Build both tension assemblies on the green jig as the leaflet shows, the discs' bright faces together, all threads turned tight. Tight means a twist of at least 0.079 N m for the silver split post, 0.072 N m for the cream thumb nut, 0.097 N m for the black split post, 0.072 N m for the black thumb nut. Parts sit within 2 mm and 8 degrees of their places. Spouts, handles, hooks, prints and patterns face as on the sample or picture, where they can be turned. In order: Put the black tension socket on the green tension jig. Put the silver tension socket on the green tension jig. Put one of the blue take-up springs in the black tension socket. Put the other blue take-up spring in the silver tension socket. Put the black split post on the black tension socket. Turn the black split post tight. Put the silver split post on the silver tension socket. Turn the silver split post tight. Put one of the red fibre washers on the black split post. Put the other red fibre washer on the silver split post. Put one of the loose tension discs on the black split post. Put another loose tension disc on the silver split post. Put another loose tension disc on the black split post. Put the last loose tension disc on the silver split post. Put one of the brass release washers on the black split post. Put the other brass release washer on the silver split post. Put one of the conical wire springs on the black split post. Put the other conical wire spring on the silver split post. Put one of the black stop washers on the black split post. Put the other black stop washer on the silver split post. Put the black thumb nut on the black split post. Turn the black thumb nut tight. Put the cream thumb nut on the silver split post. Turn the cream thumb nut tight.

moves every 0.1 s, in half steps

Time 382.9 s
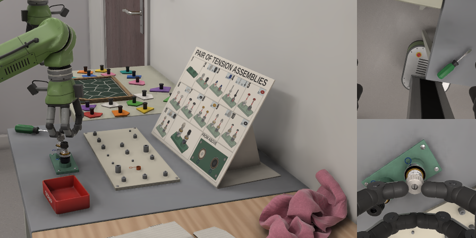C519 R435628589507600498520500598012t519485631i518513631m482505629r482495629e365584554 L402595669500600500549500413126t518574647i518426647m482426647r482574647e333558647

R499502494501520498500
R497504493500524500500
R497504493500524500500
R498504496500516500500
hold
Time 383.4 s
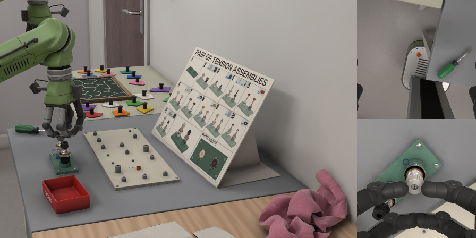C519 R435628589507600498536500593012t519485631i518513631m482505629r482495629e365585554 L402595669500600500549500413126t518574647i518426647m482426647r482574647e333558647

hold
R498504496500510500500t499515490i501478486
R496504495500520500500i501478486
R496502495500526500500i501478486
R497502493498524499500i501478486
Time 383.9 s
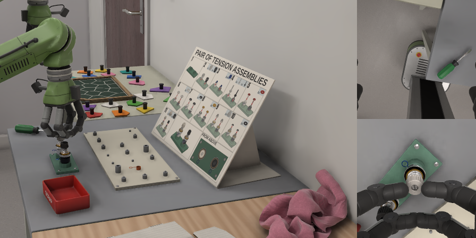C519 R434628588506600497547500588011t518485631i518513631m482505629r482495629e365585554 L402595669500600500549500413126t518574647i518426647m482426647r482574647e333558647

R499502494498514499500i501478486
Ri501478486
R499502497500502500500i501478486
hold
hold
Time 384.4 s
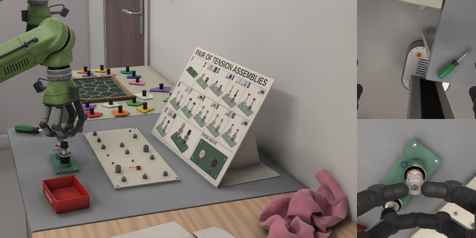C519 R434628588506600496553500585011t518485631i518512631m482505629r482495629e365585554 L402595669500600500549500413126t518574647i518426647m482426647r482574647e333558647

R498500499
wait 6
Rm500484488r500517487
Rt501515491i500479487r500515488
R498500499500498500500t501507496i500489495m500493495r500507495
R498502499t500499500i500499500m500502500r500498500
R498504499500490500500i500501500m500504500r500496500
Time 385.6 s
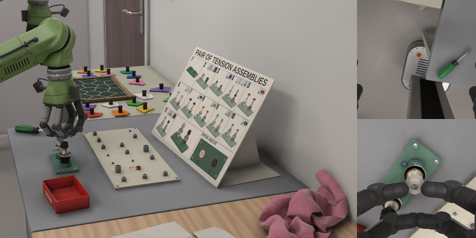C519 R435628588506600496552500586011t518485631i518512631m482506629r482494629e365585554 L402595669500600500549500413126t518574647i518426647m482426647r482574647e333558647

R499504502500476500500t500498500i500502500m500505500r500496500
R501502506500452500500t500497500i500503500m500504500r500496500
R501500510500424500500t500496500i500504500m500504500r500496500
R499498513500402500500t500496500i500507500m500509501r500491501
R498498515501392498500t500499500i500504500r500492501
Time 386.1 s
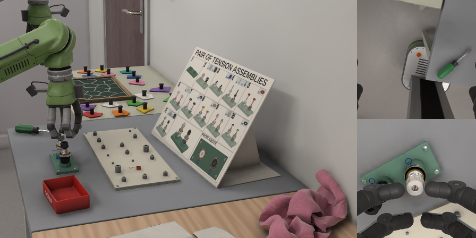C519 R435629590507600499512500599019t518481631i518516631m482512629r482489629e365584554 L402595669499600500549500413126t518574647i518426647m482426647r482574647e333558647

R495498516501388498500t500501500i500501500m500506501r500494501
R492498514500386500500m500502501
R487498513500384500500
R485500509500384500500
R484500507500388500500
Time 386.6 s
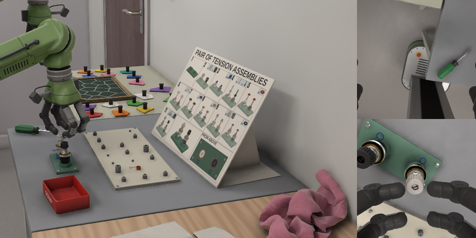C519 R433629594504600506415500553020t518482631i518518631m482519630r482482630e365583554 L402595669499600500549500413126t518574647i518426647m482426647r482574647e333558647

R483500504500396500500m500499500r500501500
R486498503500416500500
R488498500500442500500
R494498499500468500500
hold
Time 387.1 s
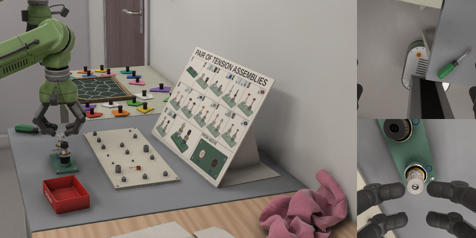C519 R430629595499600507400500492020t518482631i518518631m482518630r482482630e364581554 L402595669499600500549500413126t518574647i518426647m482426647r482574647e333558647

hold
hold
Rt501505500i500495500m500495501r500504501
hold
Ri500495500m500495500r500505500
Rt500499500i500495500m500494500r500505500
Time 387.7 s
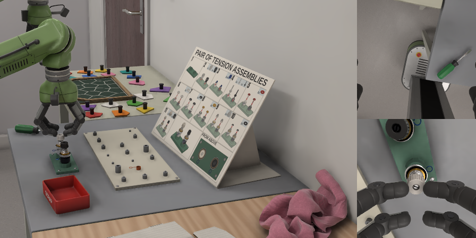C519 R430629595499600507401500490013t519485631i518515631m482514631r482485631e364581554 L402595669499600500549500413126t518574647i518426647m482426647r482574647e333558647

Ri500500499m500494500r500505500
Rm500495500r500505500
Ri500501500m500494500r500505500
Rr500505500
Rt500505498i500494498m500495497r500505497
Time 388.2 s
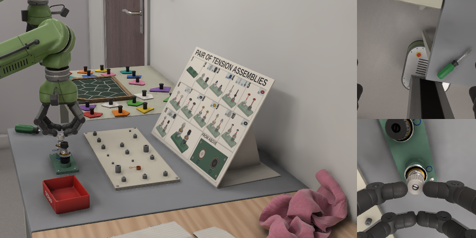C519 R430629595499600507401500490014t519484631i518514631m482506632r482493632e364581554 L402595669499600500549500413126t518574647i518426647m482426647r482574647e333558647

Rt500511494i500485492m500487490r500513491
Rm500487490
Rt500510495m500488492
Ri500485492
R498500499500502500500t500510494i500484491m500487491r500513492
R498500499500506500500t500511494i500483490m500486491r500514491
R498500499500508500500
R500500500500512500500t500512493i500482489m500485490r500515490
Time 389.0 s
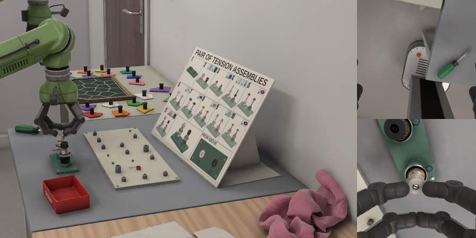C519 R430629595500600506400500493012t519486631i518514631m482505630r482494630e364581554 L402595669499600500549500413126t518574647i518426647m482426647r482574647e333558647

R500500500502516501500i500481488m500484489r500516489
R501500498503522499500
R501500498501526498500t500513492i500480487m500483488r500517488
R504500498500540500500t500514491i500479486m500482487r500518487
R507502497500562500500
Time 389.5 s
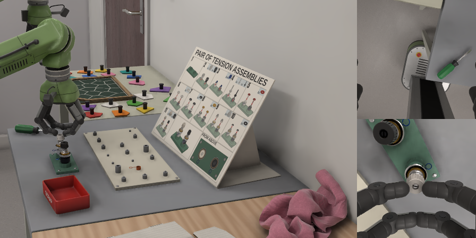C519 R431629595501600507401500510011t519486631i518514631m482505630r482494630e364582554 L402595669500600500549500413126t518574647i518426647m482426647r482574647e333558647

R510502495500584500500t500515490i500478485m500481485r500519486
R511502493500598500500
R511502490502598501500
R508502491502590501500
R505502491500572500500
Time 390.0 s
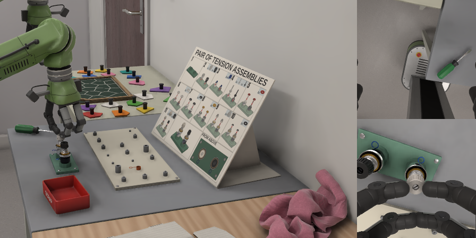C519 R434628593506600504441500581012t519486631i518514631m482505629r482494629e365583554 L402595669500600500549500413126t518574647i518426647m482426647r482574647e333558647

R501502494500550500500
R500502496500528500500
hold
R498502499500504500500
hold
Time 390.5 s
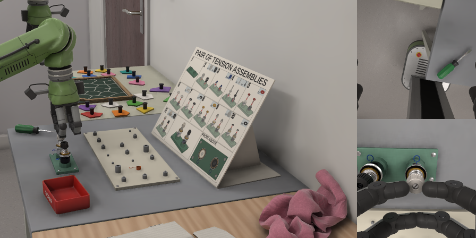C519 R435628592506600503461500592011t519486631i518513631m482505629r482494629e365584554 L402595669500600500549500413126t518574647i518426647m482426647r482574647e333558647

hold
R498502499500508500500
R499502497500518500500
R498502496501524498500
R499502494501526498500
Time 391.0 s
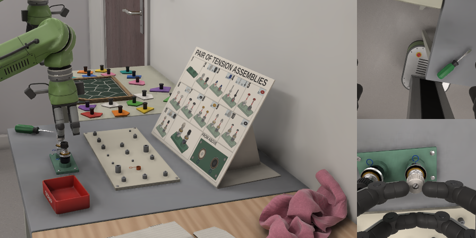C519 R435628592507600502471500596012t519486631i518514631m482505629r482494629e365584554 L402595668500600500549500413126t518574647i518426647m482426647r482574647e333558647

R498502496500518500500
R498502499500510500500
hold
hold
R498500499500500500500
hold
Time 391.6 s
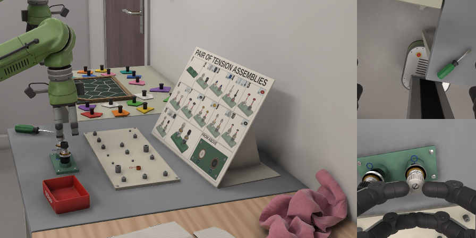C519 R435628591507600502478500598012t519486631i518514631m482505629r482494629e365584554 L402595668500600500549500413126t518574647i518426647m482426647r482574647e333558647

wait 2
R498498499500500500500
hold
Rr500518487
Rm500483486r500517487
Rt499514491i500480487m500484488r500515489
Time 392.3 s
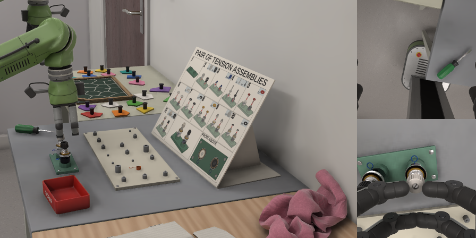C519 R435628591507600501478500597011t519486631i518514631m482505629r482494629e365584554 L402595669499600500549500413126t518574647i518426647m482426647r482574647e333558647

Rt499507496i500490495m500494495r500506495
Rt500499500i500499500m500503500r500498500
Ri500501500m500504500r500496500
Rt500498500i500502500m500504501r500495501
Rt500497500i500503500m500504500r500496500
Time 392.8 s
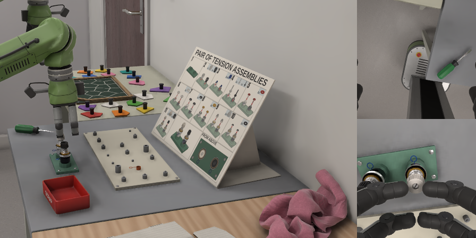C519 R435628591507600501478500598013t519485631i518514631m482508629r482491629e365584554 L402595669499600500549500413126t518574647i518426647m482426647r482574647e333558647

R498500499t500494500i500506500m500510501r500490501
Rt500497500i500504500m500510501r500491501
Rt500500499i500502500
hold
Rm500501500r500499500
R498498499
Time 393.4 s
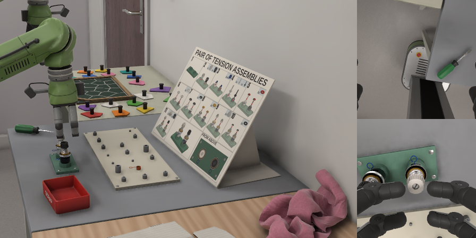C519 R435628591507600501478500598020t519482630i518519631m482519631r482481630e365584554 L402595669499600500549500413126t518574647i518426647m482426647r482574647e333558647

R498496499500502500500r500501500
R497490501502508501500
R499480502501514503500m500499500
R499470502500522504500
R500464504499530509500
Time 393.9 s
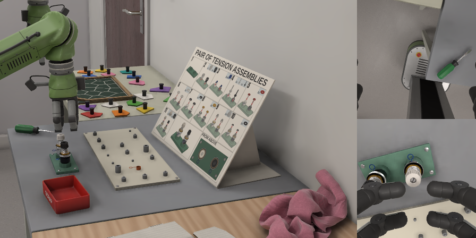C519 R435624592504600501491499600020t519482630i518518631m482518631r482482630e367583555 L402595669499600500549500413126t518574647i518426647m482426647r482574647e333558647

R500460504499530509500
R501458503499522506500
R499460502500512504500
R497460501
R498464499500502500500
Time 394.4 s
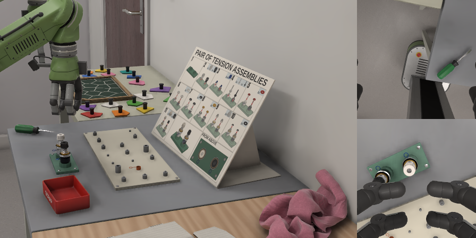C519 R435613592500600500505500600020t519482630i518518631m482518631r482482630e372579558 L402595669499600500549500413126t518574647i518426647m482426647r482574647e333558647

R498470499
R498478499
R498486499
R498494499
hold
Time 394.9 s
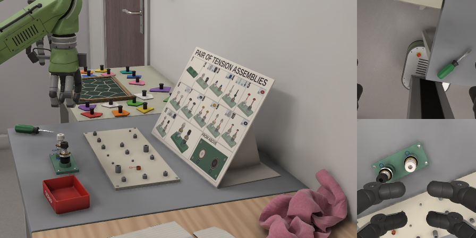C519 R435609592500600500505500600020t519482630i518518631m482518631r482482630e372575558 L402595669499600500549500413126t518574647i518426647m482426647r482574647e333558647

R498498499
hold
Rt500498500i500501499m500502500r500499500
Rt500493500i500507499m500507500r500493500
Rt500488501i500512500m500512500r500488500
hold
Rt500494501
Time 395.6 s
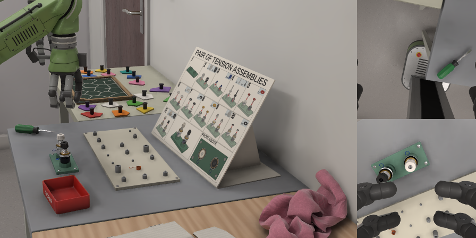C519 R435609592500600500505500600040t519472631i518528631m482528631r482472630e372575558 L402595669499600500549500413126t518574647i518426647m482426647r482574647e333558647

Rm500503500
hold
Rt500500499
hold
hold
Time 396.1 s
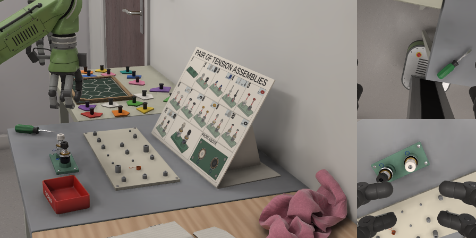C519 R435609592500600500505500600044t519470631i518530631m482530631r482470630e372575558 L402595669499600500549500413126t518574647i518426647m482426647r482574647e333558647

hold
hold
hold
hold
hold
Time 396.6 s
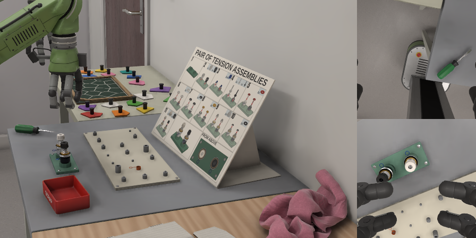C519 R435609592500600500505500600044t519470630i518530631m482530631r482470630e372575558 L402595669499600500549500413126t518574647i518426647m482426647r482574647e333558647

done
